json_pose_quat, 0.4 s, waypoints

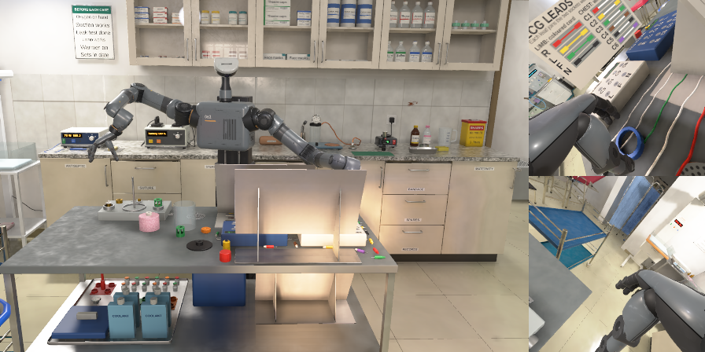R 439 -482 220, -1 0 -100, 39 -92 -1, 96, tips 17 -13 122, 29 106 123, 6 107 125, -18 107 121. L 446 653 51, 0 1 -100, -100 6 0, 69, tips 16 -4 124, 27 -90 125, 6 -90 124, -13 -40 66. Base. Camera 2265 760 656, -94 -23 -24, -24 97 2
{"right": {"position": [0.439, -0.482, 0.220], "rotation": [0.003, -0.980, -0.198, 0.006], "gripper": 0.096, "thumb": [0.017, -0.013, 0.122], "index": [0.029, 0.106, 0.123], "middle": [0.006, 0.107, 0.125], "ring": [-0.018, 0.107, 0.121]}, "left": {"position": [0.446, 0.653, 0.051], "rotation": [0.003, -0.684, 0.729, 0.002], "gripper": 0.069, "thumb": [0.016, -0.004, 0.124], "index": [0.027, -0.090, 0.125], "middle": [0.006, -0.090, 0.124], "ring": [-0.013, -0.040, 0.066]}, "base": [0.000, 0.000, 0.000]}

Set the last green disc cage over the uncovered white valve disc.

{"right": {"position": [0.439, -0.482, 0.219]}, "left": {"position": [0.444, 0.653, 0.017], "rotation": [0.001, -0.684, 0.729, 0.007], "thumb": [0.017, -0.004, 0.124], "middle": [0.006, -0.089, 0.124]}}
